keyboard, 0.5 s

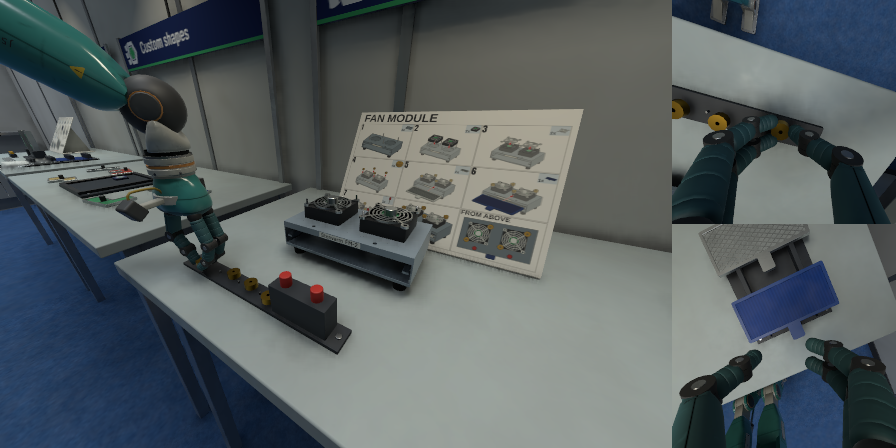R 423 55 -49, 20 96 17, 60 1 -80, 47, tips 0 -33 145, 12 31 146, -12 31 146. L -240 220 333, 0 100 1, -95 -1 31, 10, tips 0 13 145, 12 -15 146, -12 -14 146. Base. Head 32 25. Camera 249, 0 42 91, 100 0 0

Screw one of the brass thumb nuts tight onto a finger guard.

L> d35 r52 w16 i5 q3 l2 x10 middle 0 0 1
